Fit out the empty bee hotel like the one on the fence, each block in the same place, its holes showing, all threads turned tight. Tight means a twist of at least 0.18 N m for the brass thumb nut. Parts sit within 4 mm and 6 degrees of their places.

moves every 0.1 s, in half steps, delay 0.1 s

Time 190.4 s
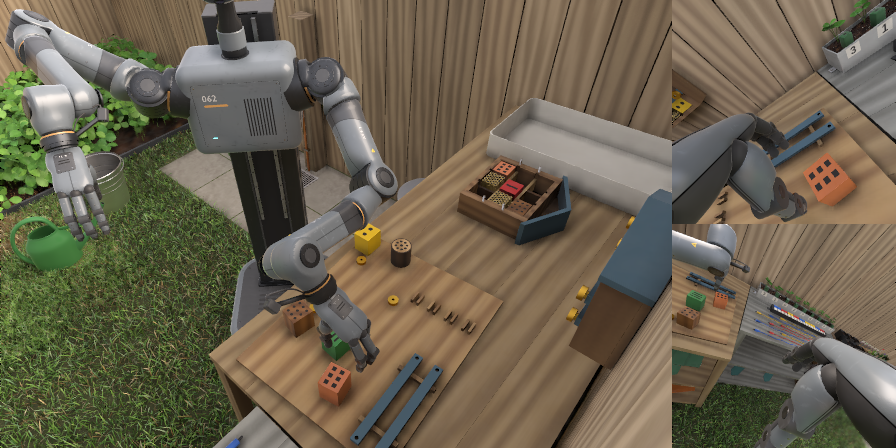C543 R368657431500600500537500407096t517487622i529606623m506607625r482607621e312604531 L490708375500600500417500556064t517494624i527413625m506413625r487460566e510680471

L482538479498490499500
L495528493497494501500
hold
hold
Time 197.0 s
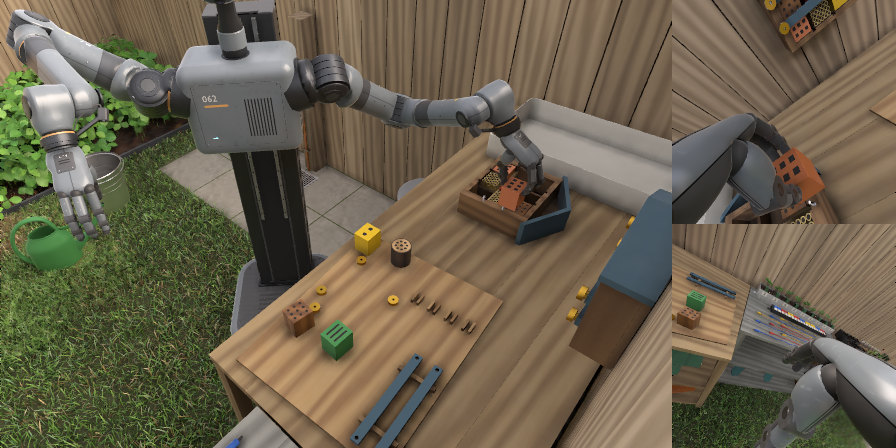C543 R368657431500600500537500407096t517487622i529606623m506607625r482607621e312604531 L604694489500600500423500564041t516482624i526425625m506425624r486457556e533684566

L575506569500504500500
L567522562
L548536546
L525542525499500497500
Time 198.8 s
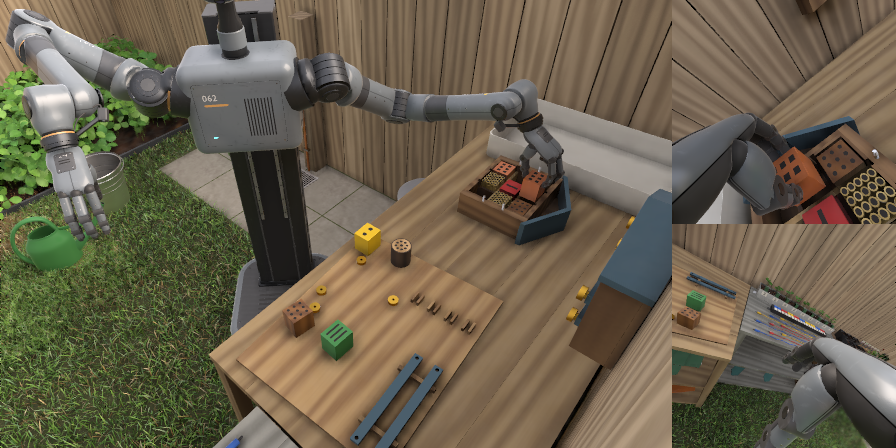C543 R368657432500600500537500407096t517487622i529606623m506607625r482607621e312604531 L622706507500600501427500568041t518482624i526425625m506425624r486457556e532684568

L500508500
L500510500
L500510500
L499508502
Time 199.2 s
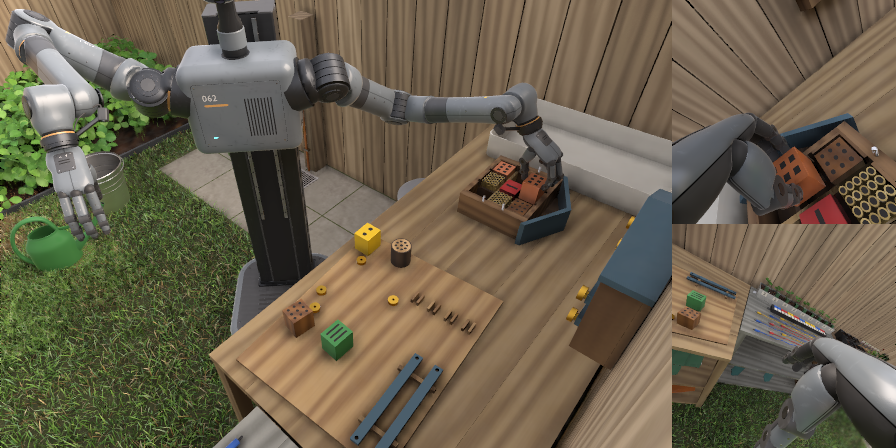C543 R368657431500600500537500407096t517487622i529606623m506607625r482607621e312604531 L622708506500600501427500568041t518482624i526425625m506425624r486457556e532684568

L499508502
L498510499
L498510499t503461487
L500508500
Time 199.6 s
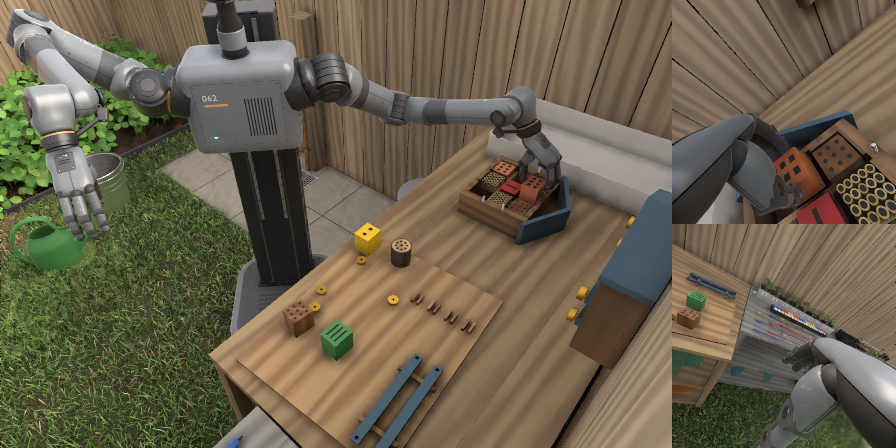C543 R368657432500600500537500407096t517487622i529606623m506607625r482607621e312604531 L622710506500600501427500568041t518482624i526425625m506425624r486457556e531685568

L500508500
L500508500
L500508500
L500508500
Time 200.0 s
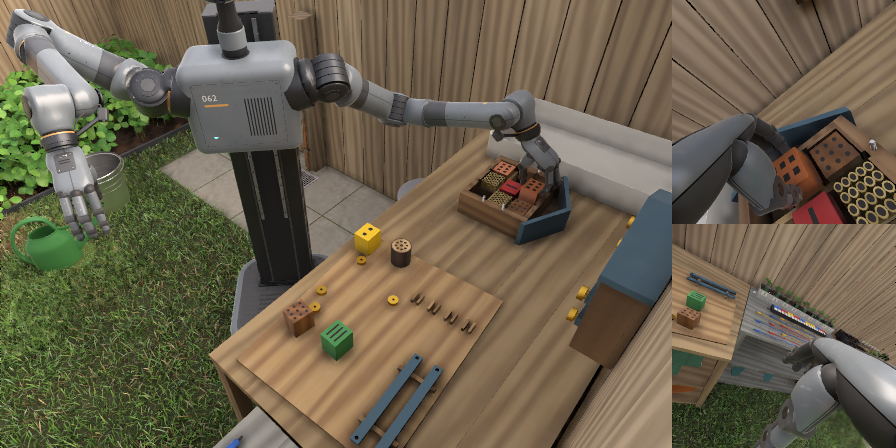C543 R368657431500600500537500407096t517487622i529606623m506607625r482607621e312604531 L622713507500600501427500568040t516482624i526425625m506425624r486457556e531686567

L500508500
L498510499
L498508499
L499504502
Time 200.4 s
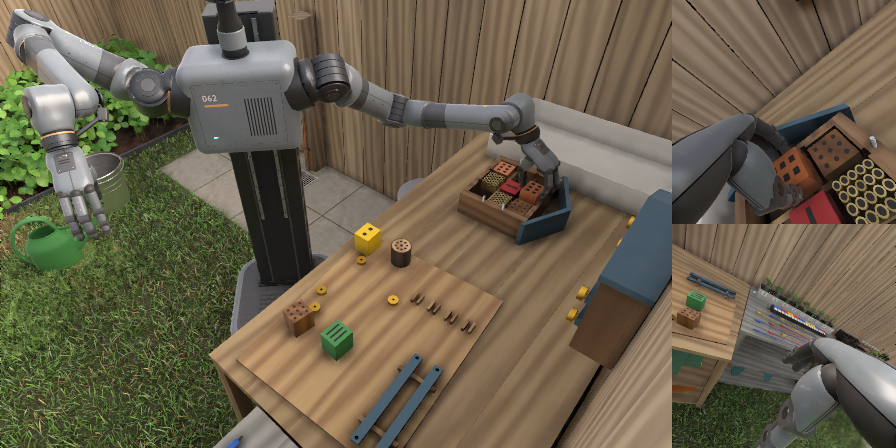C543 R368657431500600500537500407096t517487622i529606623m506607625r482607621e312604531 L622715506500600501427500568040t516482624i526425625m506425624r486457556e530687567

hold
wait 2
Lt502479495i499510498m500510497
Lt500499500i500501500m500501500
Lt500501500i500499500m500499500
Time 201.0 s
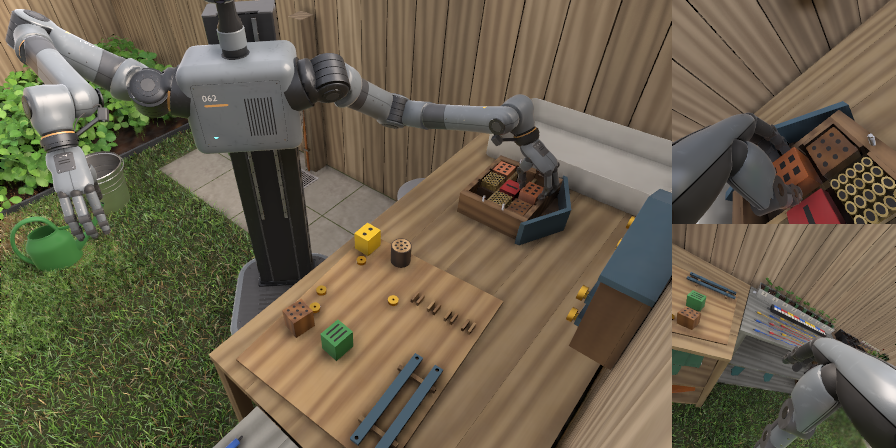C543 R368657431500600500537500407096t517487622i529606623m506607625r482607621e312604531 L622715507500600501427500568041t516483623i526425625m506425625r486457556e530687567

Lt500501500i500498500m500499500
Lt500501500i500498500m500498500
Lt500502500i500497500m500497500
Lt500507500i501492500m500492500r500501505
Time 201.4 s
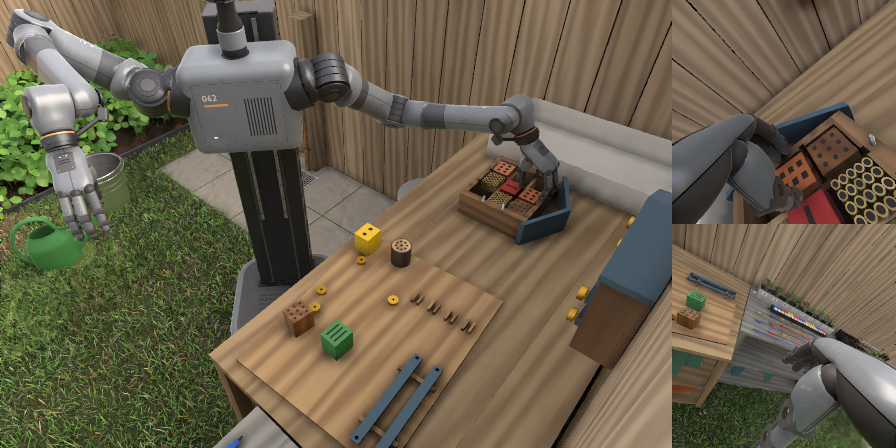C543 R368657432500600500537500407096t517487622i529606623m506607625r482607621e312604531 L622715507501600501427500568047t516485624i526422625m506422625r486457556e530687567

Lt501510500i501488500m500488500r500503506
Li501492500m500492500r500502507
Lt500504500r500501505
Lt500501500r500500504
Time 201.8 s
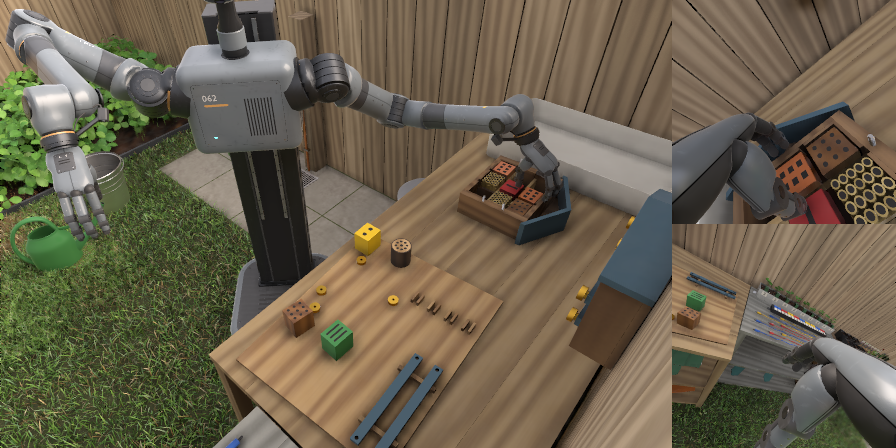C543 R368657431500600500537500407096t517487622i529606623m506607625r482607621e312604531 L622715507501600501427500568066t517495624i527412625m506412625r487460564e530687567

hold
hold
hold
L497492496500502500500
L494476495500506500500
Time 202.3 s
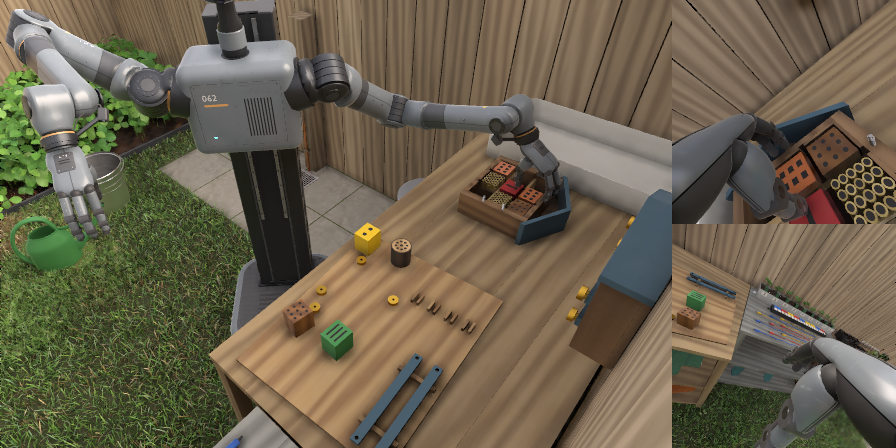C543 R368657432500600500537500407096t517487622i529606623m506607625r482607621e312604531 L621715506500600501427500569066t517495624i527412625m506412625r487460566e530686567

L481464485500512500500
L460462472500518500500
L440470455500524500500
L424484442500526500500
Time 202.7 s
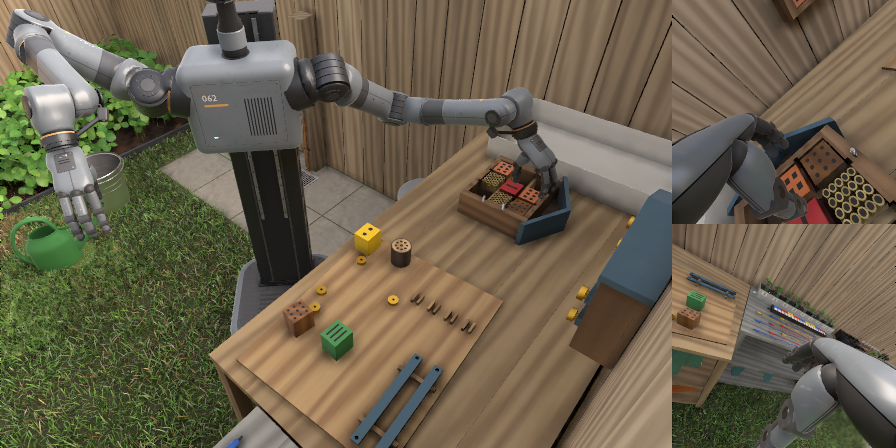C543 R368657432500600500537500407096t517487622i529606623m506607625r482607621e312604531 L614707500501600501437500577066t517495624i527412625m506412625r487460566e530685569

L414494435499528502500
L413498434499528502500
L414498435499528502500
L414500435499528502500
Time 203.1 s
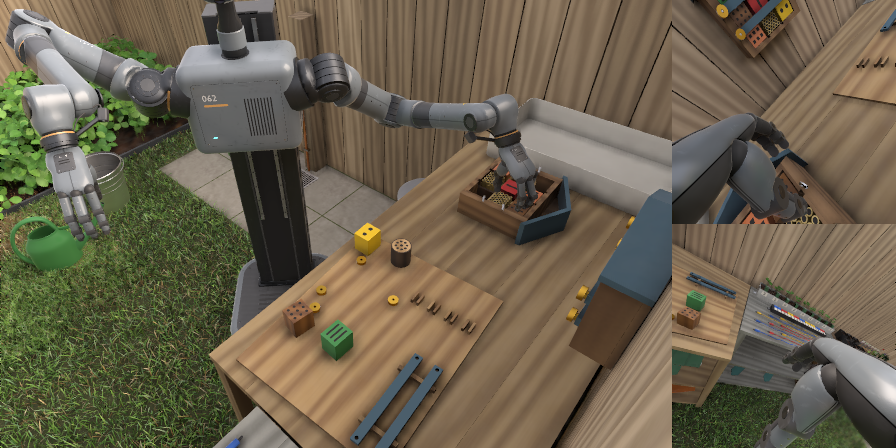C543 R368657431500600500537500407096t517487622i529606623m506607625r482607621e312604531 L596706486501600500454500589066t517495624i527412625m506412625r487460566e528687568

L413500434500528500500
L413500434500528500500
L414500435499528502500
L415500433499528502500
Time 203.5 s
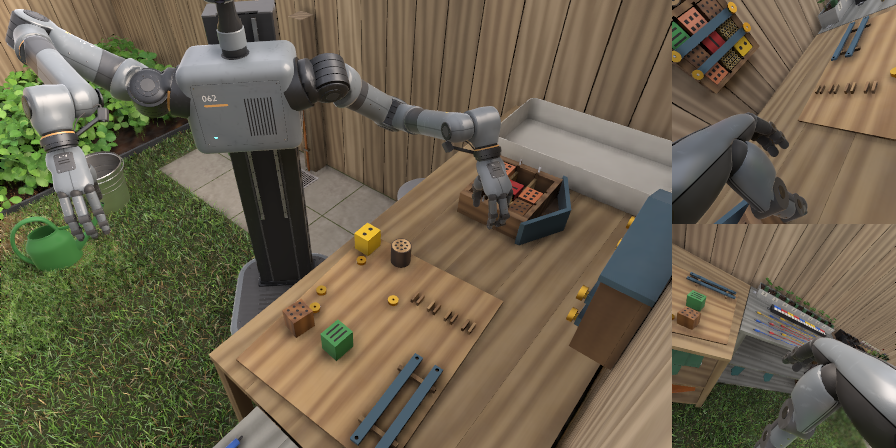C543 R368657431500600500537500407096t517487622i529606623m506607625r482607621e312604531 L577707471501600500474500596066t517495624i527412625m506412625r487460566e529689566

L415498433500528500500
L416498436500528500500
L416500436499528502500
L414500435499528502500
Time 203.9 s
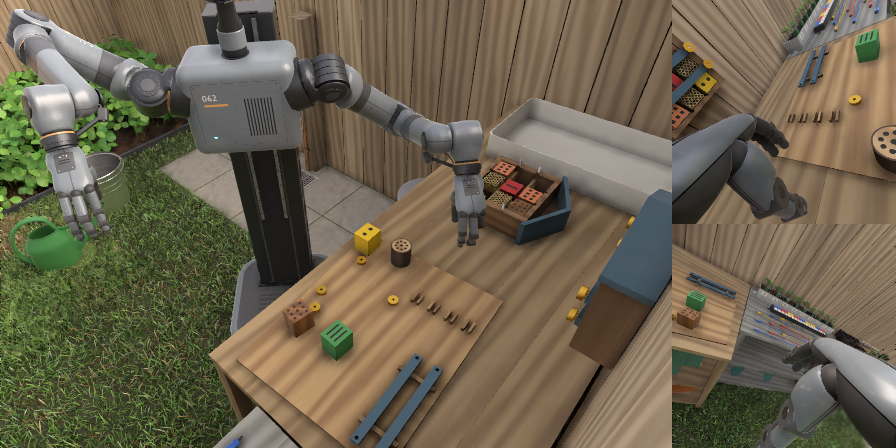C543 R368657431500600500537500407096t517487622i529606623m506607625r482607621e312604531 L559707456501600500494500600066t517495624i527412625m506412625r487460566e533689559

L414500435500528500500
L414500435500528500500
L414500435499528502500
L417498434499528502500
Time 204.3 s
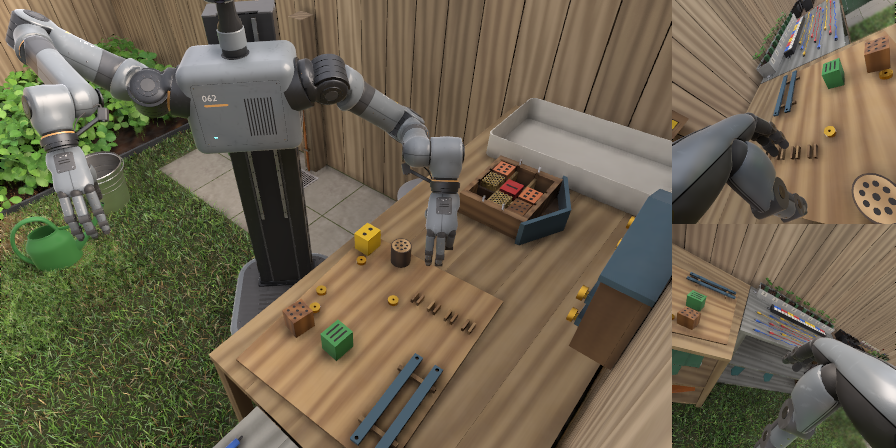C543 R368657431500600500537500407096t517487622i529606623m506607625r482607621e312604531 L540707441501600501516499599066t517495624i527412625m506412625r487460566e538689547

L417498434500528500500
L416500436500528500500
L414500435499528502500
L417500434499526502500
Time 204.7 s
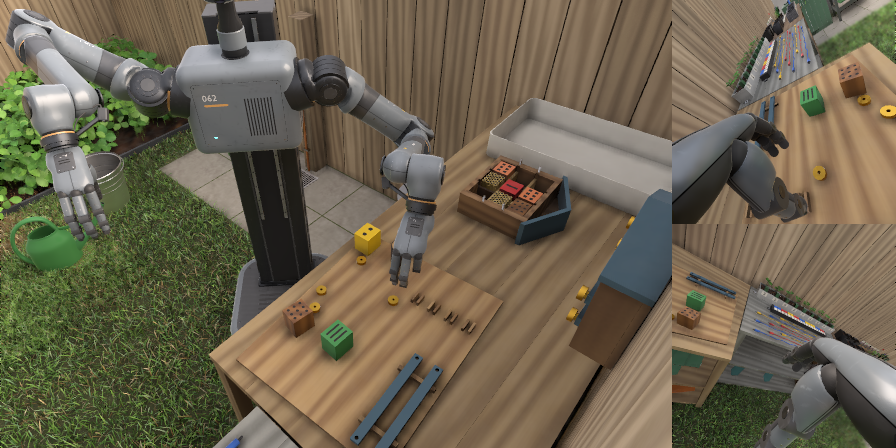C543 R368657431500600500537500407096t517487622i529606623m506607625r482607621e312604531 L522707426501600501536499593066t517495624i527412625m506412625r487460566e541688531

L417498434497528501500
L417498434497528501500
L415500433499528502500
L415500433499528502500
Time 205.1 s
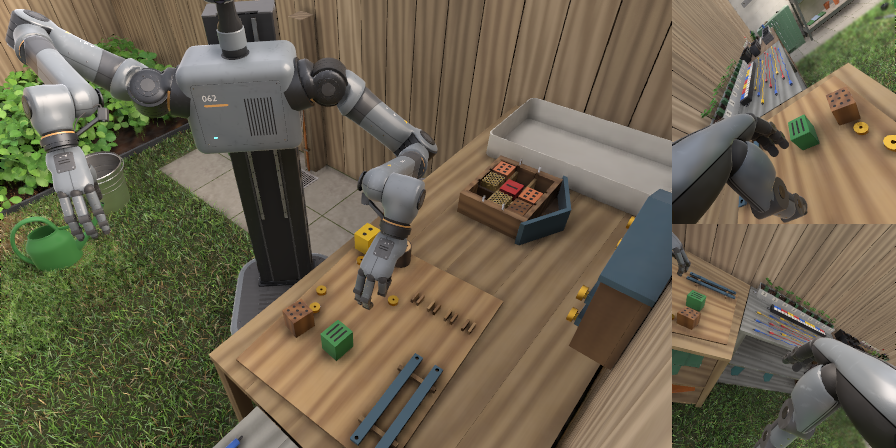C543 R368657432500600500537500407096t517487622i529606623m506607625r482607621e312604531 L504707412501600501555499584066t517495624i527412625m506412625r487460566e539687511

L418506437499526502500
L426518443499524502500
L445530455497520501500
L468540474497514501500
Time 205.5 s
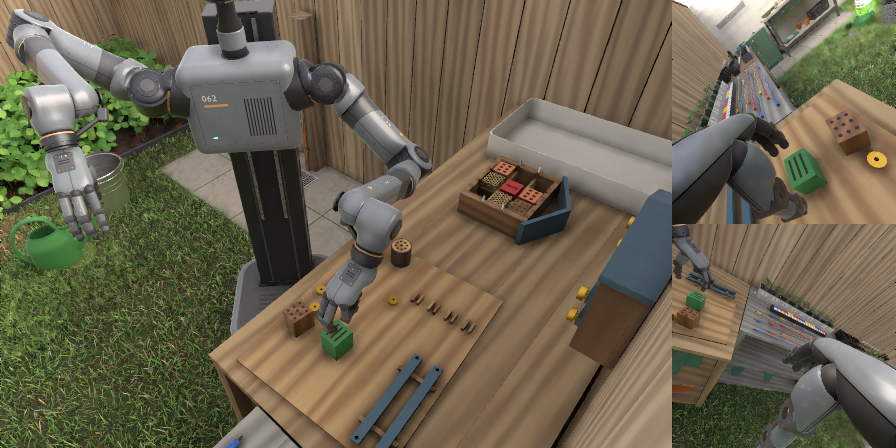C543 R368657431500600500537500407096t517487622i529606623m506607625r482607621e312604531 L488710399501600501569499572066t517495624i527412625m506412625r487460566e532686496

L487534491499508502500
hold
L500502500
hold
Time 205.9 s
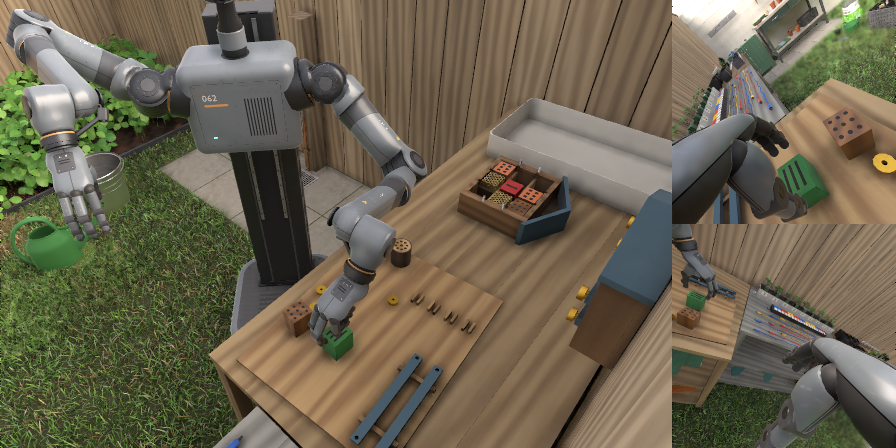C543 R368657432500600500537500407096t517487622i529606623m506607625r482607621e312604531 L486715398500600500572500570066t517495624i527412625m506412625r487460566e531687495

hold
L503514499
L504526497500498500500
L503530499
L500526500
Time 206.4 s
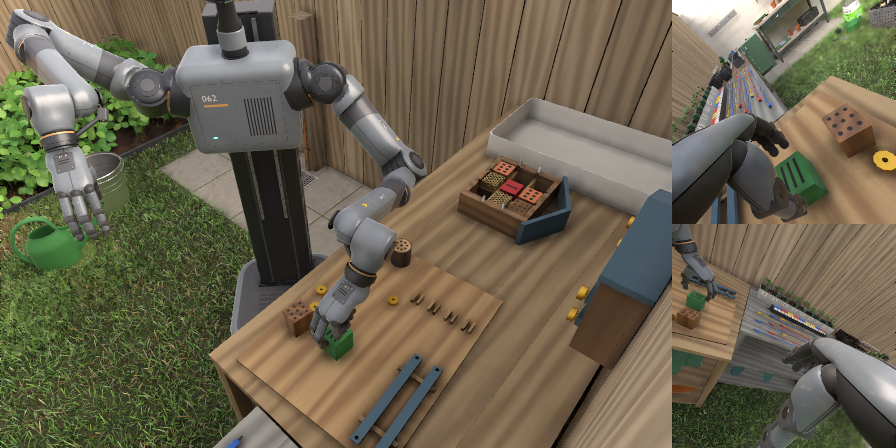C543 R368657431500600500537500407096t517487622i529606623m506607625r482607621e312604531 L487718397500600500571500570066t517495624i527412625m506412625r487460566e530688496

L500516500
L500506500
hold
hold
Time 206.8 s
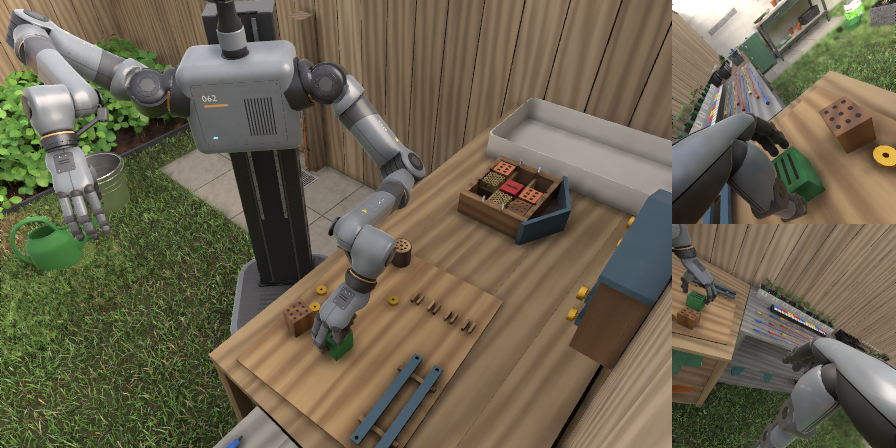C543 R368657431500600500537500407096t517487622i529606623m506607625r482607621e312604531 L487721397500600500571500570066t517495624i527412625m506412625r487460566e530689496

Lt500498500i500502500m500503500
Lt500495500i500504500m500505500
Li500504500m500505500
Lt500496500i500505500m500505500
Lt500496500i500505500m500505500
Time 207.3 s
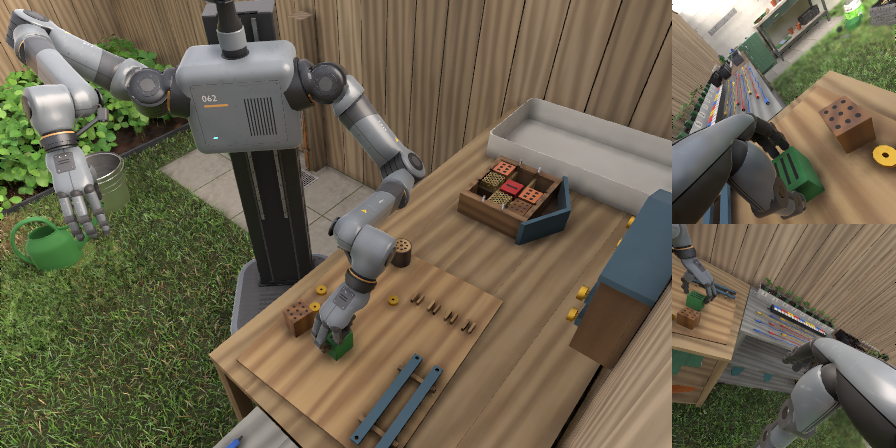C543 R368657431500600500537500407096t517487622i529606623m506607625r482607621e312604531 L487721397500600500571500570057t517490624i527416625m506418625r487460566e530689496

Lt500496500i500505500m500505500
Lt500496500i500505500m500505500
Lt500501500i500505500m500500499
Lt500493500i500503500m500504499
Lt501477496i499509498m500510497r500500498
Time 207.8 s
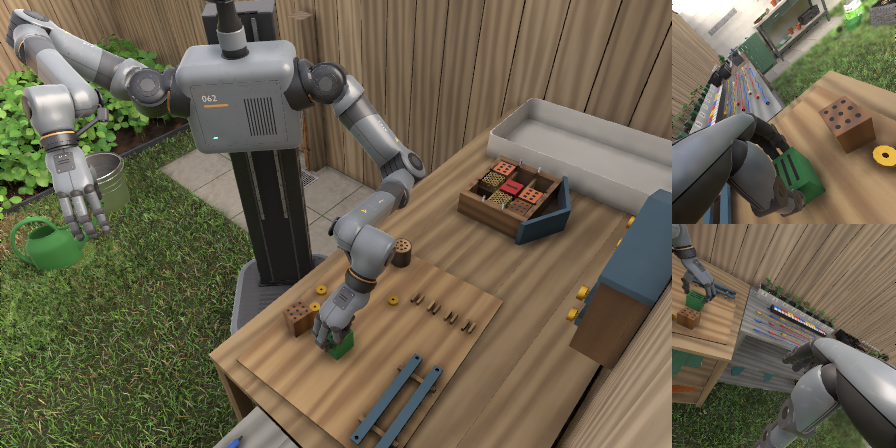C543 R368657431500600500537500407096t517487622i529606623m506607625r482607621e312604531 L487721397500600500571500570052t517490624i526422625m506421625r487460566e530689496

Lt503463491i499516497m500517495r500500497
Lt504461489i499518496m500519494
Lt504460489i498521496m500521494r500500497
Lr500500497
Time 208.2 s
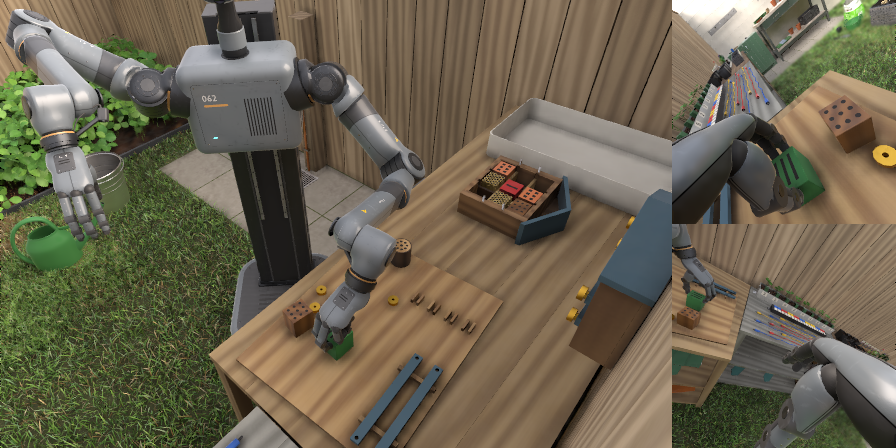C543 R368657431500600500537500407096t517487622i529606623m506607625r482607621e312604531 L487721397500600500571500570048t517486624i526422625m506422624r487460563e530689496

hold
Lt504460488r500500497
hold
L500498500
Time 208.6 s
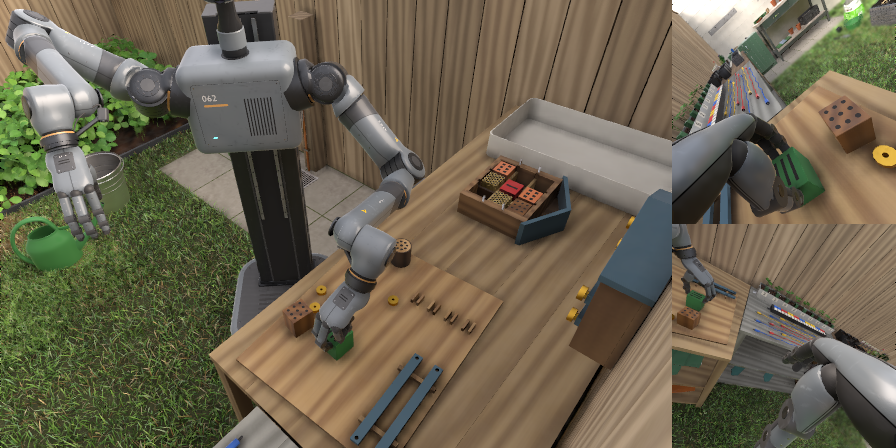C543 R368657431500600500537500407096t517487622i529606623m506607625r482607621e312604531 L487721397500600500571500570048t516486624i526422625m506422624r487460559e530689496

L500482500r500499498
L500462500
L500438500
L502420501498498499500r500499499
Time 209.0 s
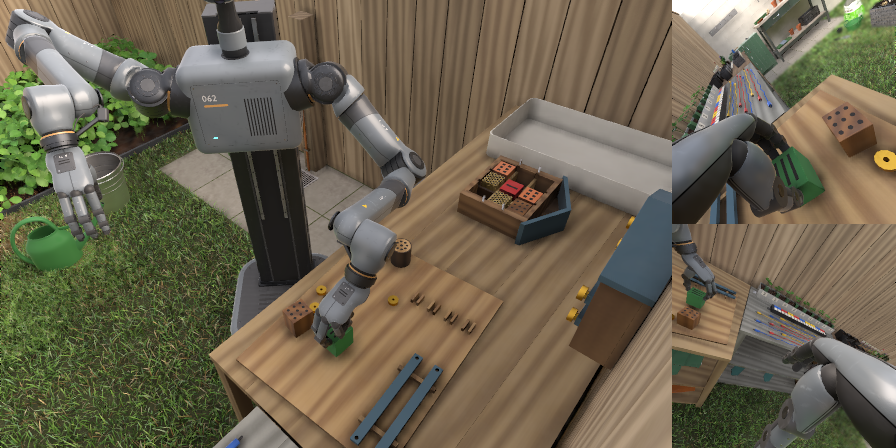C543 R368657431500600500537500407096t517487622i529606623m506607625r482607621e312604531 L487714397500600500571500570048t516486624i526422625m506422624r487459558e531687495

L510412507500490500500
L521416516500482500500
L538434527500472500500
L552454534500466500500
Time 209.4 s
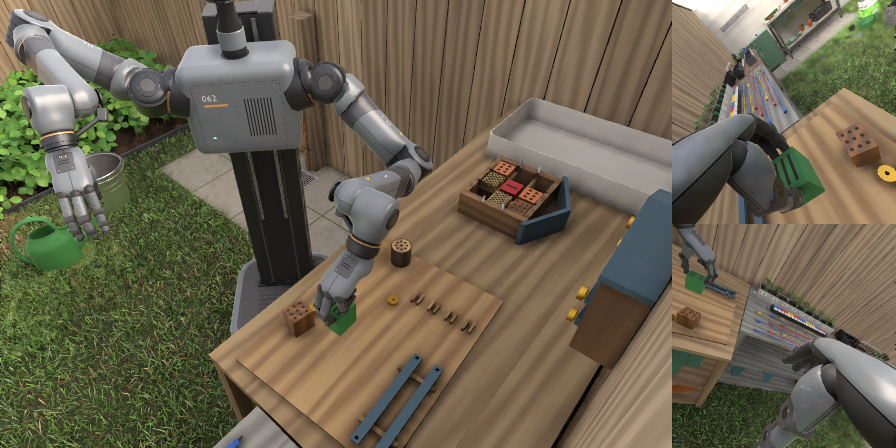C543 R368657431500600500537500407096t517487622i529606623m506607625r482607621e312604531 L491697400500600500561500579048t516486624i526422625m506422624r487458557e535683496

L560476541500464500500
L564490542500464500500
L565498543503462499500
L565500543503462499500e513512557
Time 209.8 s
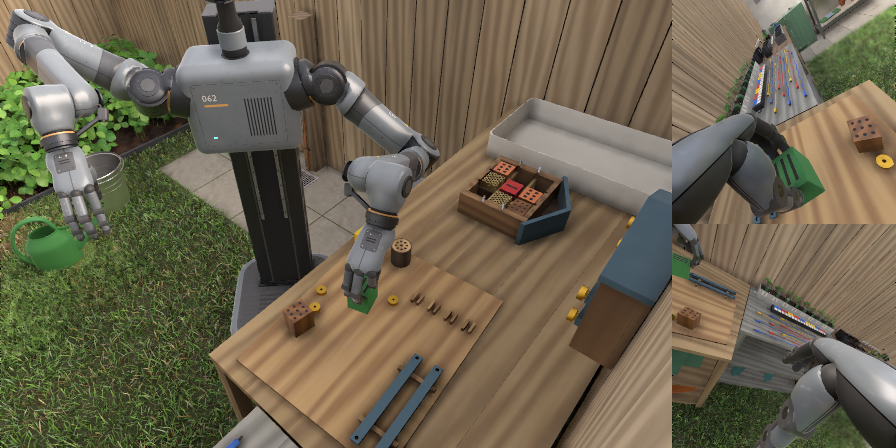C543 R368657431500600500537500407096t517487622i529606623m506607625r482607621e312604531 L505693410500600500537500593048t516486624i526422625m506422624r487458557e541683508

L566500542500464500500
L566500542500462500500
L565500543501462498500
L565500543501464498500
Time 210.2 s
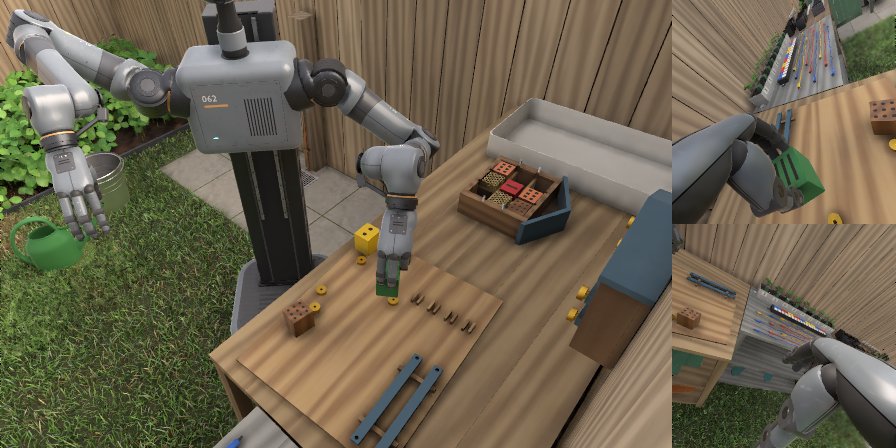C543 R368657431500600500537500407096t517487622i529606623m506607625r482607621e312604531 L519693419500600500509500600048t516486624i526422625m506422624r487458557e542686521

L566500542500464500500
L564500542500464500500t506460488r500499499
L565500543503462499500
L565500543503462499500
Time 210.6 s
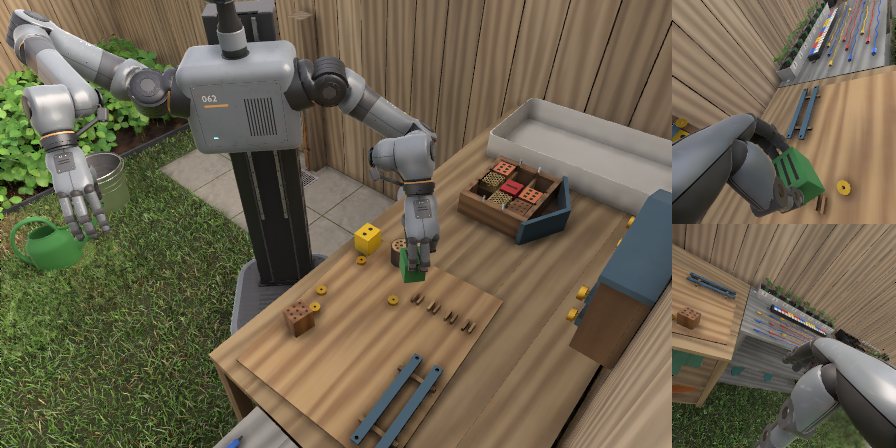C543 R368657431500600500537500407096t517487622i529606623m506607625r482607621e312604531 L534693429500600500482500598047t517486624i526422625m506422624r486457556e542687531

L564500545500462500500
L563500544500464500500
L562500546501464498500
L563500547501462498500
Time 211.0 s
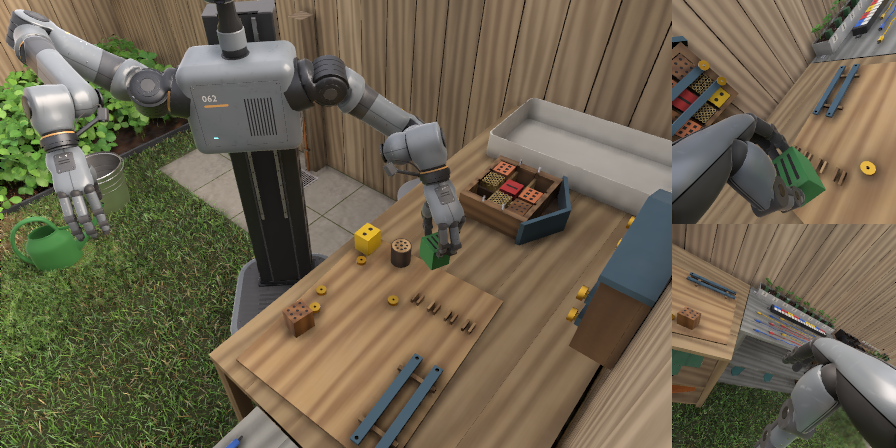C543 R368657432500600500537500407096t517487622i529606623m506607625r482607621e312604531 L547693439500600500455500589047t518486624i526422625m506422624r486457556e540689540

L563500547500462500500
L563500547500462500500
L563500547501464498500
L563500549503464499500
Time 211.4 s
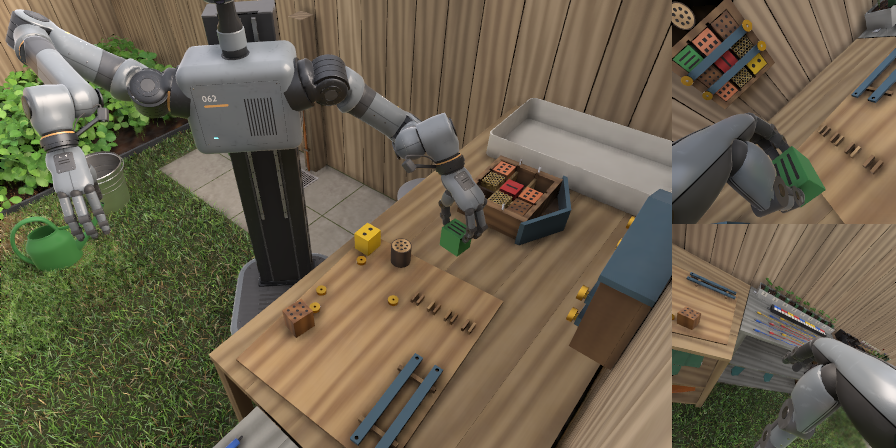C543 R368657431500600500537500407096t517487622i529606623m506607625r482607621e312604531 L562693450500600499432500573047t518486624i526422625m506422624r486457556e537690546

L560500549502462501500
L560500549500462500500
L560498549501462498500t503460488
L559498551501462498500
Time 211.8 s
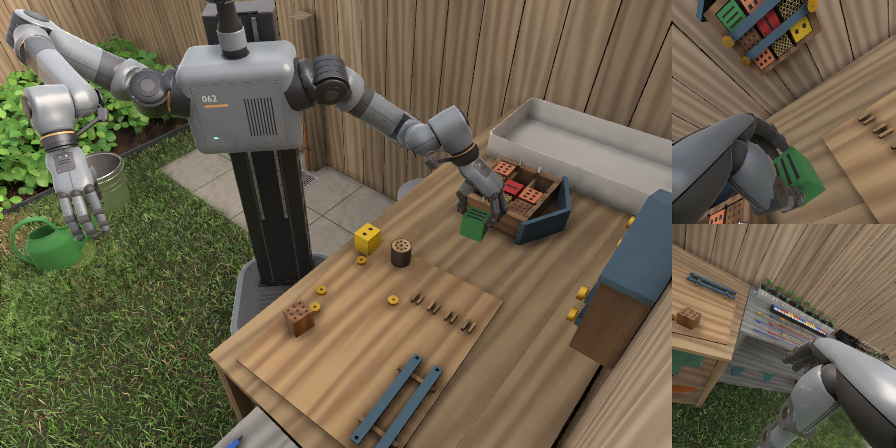C543 R368657431500600500537500407096t517487622i529606623m506607625r482607621e312604531 L575693461500600500414500551047t518486624i526422625m506422624r486457556e535691549

L559500551500464500500
L559500551500464500500
L558500553501462498500e502494510
L560500554501462498500e504492509
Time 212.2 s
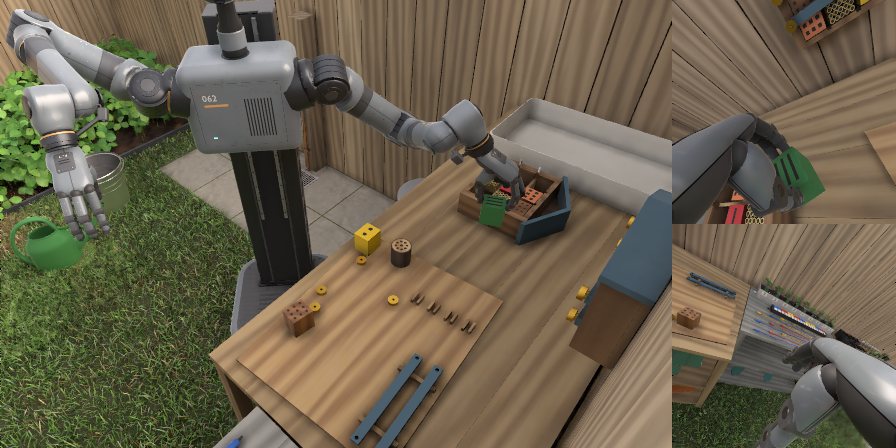C543 R368657431500600500537500407096t517487622i529606623m506607625r482607621e312604531 L586693471499600499404500529047t517486624i526422625m506422624r486457556e534692551

L558498553502464501500
L557498555500464500500
L557498555501462498500
L554500556501462498500
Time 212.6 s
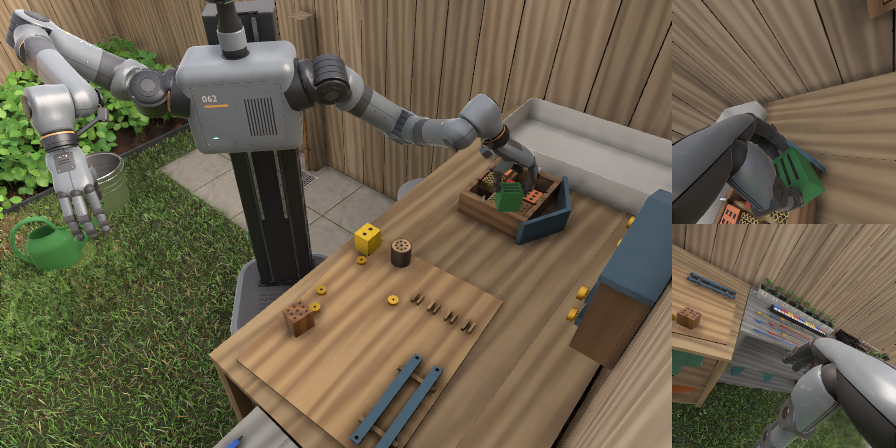C543 R368657431500600500537500407096t517487622i529606623m506607625r482607621e312604531 L598693483500600499400500501047t517486624i526422625m506422624r486457556e535691552

L555500554500462500500
L557500555500464500500
L557498555501464498500e514484498
L556498557501462498500
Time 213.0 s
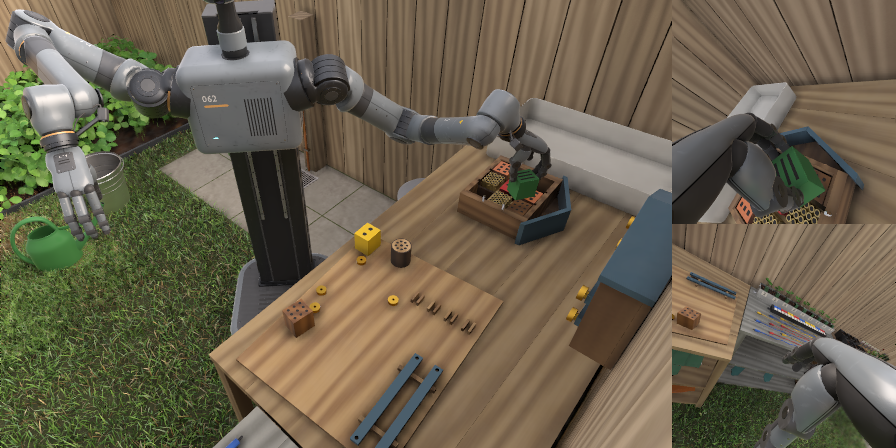C543 R368657431500600500537500407096t517487622i529606623m506607625r482607621e312604531 L612693497500600499405499470047t517486624i526422625m506422624r486457556e537689551

L556498557500462500500
L555498554500464500500
L555502554501464498500
L554506556501462498500
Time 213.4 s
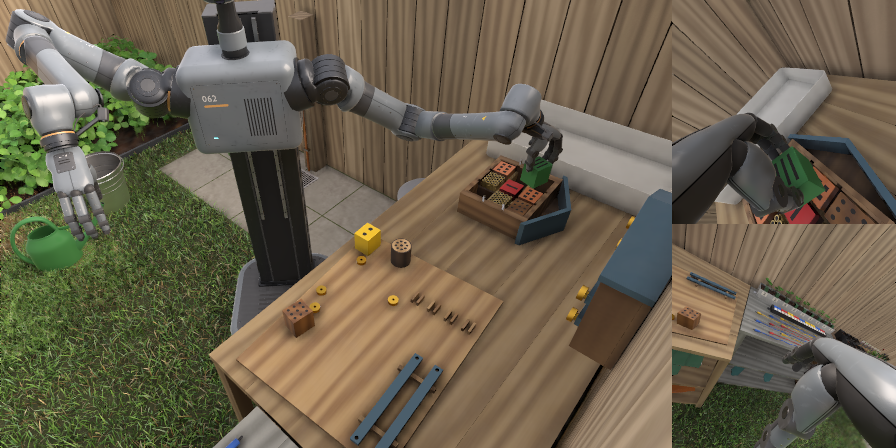C543 R368657431500600500537500407096t517487622i529606623m506607625r482607621e312604531 L624694510500600499417499444047t517486624i526422625m506422624r486457556e541685548

L549518548500464500500
L540530539501468498500
L525540525501480498500e504496497
L512538511501490498500
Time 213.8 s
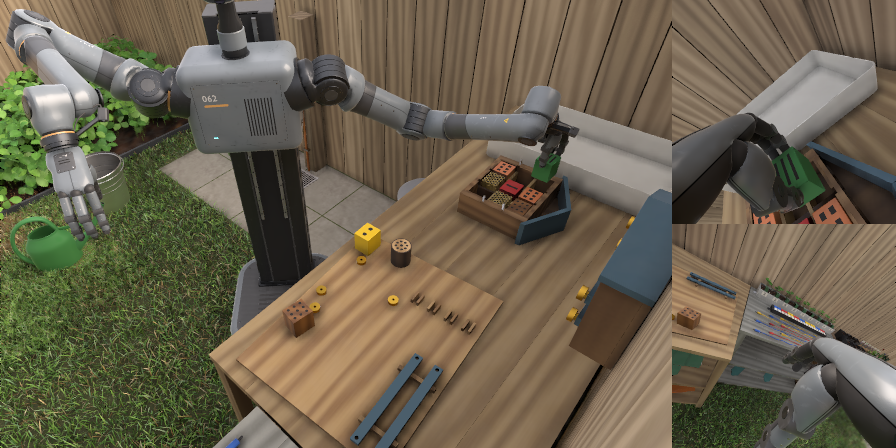C543 R368657431500600500537500407096t517487622i529606623m506607625r482607621e312604531 L632700518500600499431499427047t517486624i526422625m506422624r486457556e543683546

L503524504
L498508499500498500500
hold
L500498500
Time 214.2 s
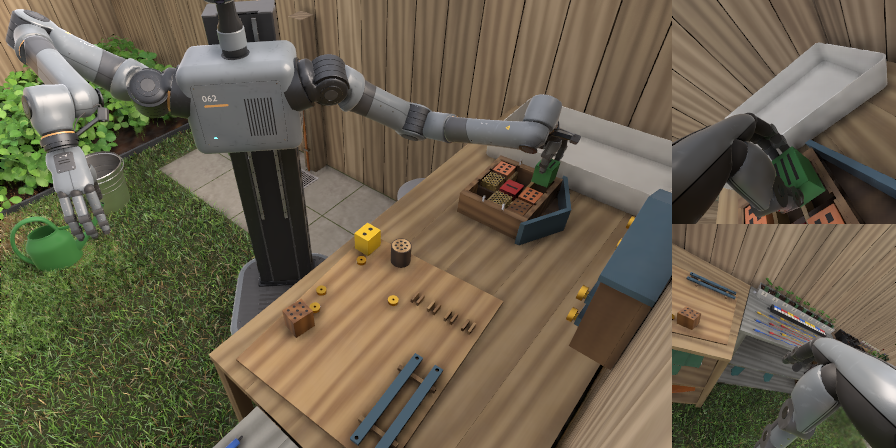C543 R368657431500600500537500407096t517487622i529606623m506607625r482607621e312604531 L633703519500600499433500426047t517486624i526422625m506422624r486457556e543684546

hold
L500504500
L498508499500502500500
L496510498
L496510498500502500500
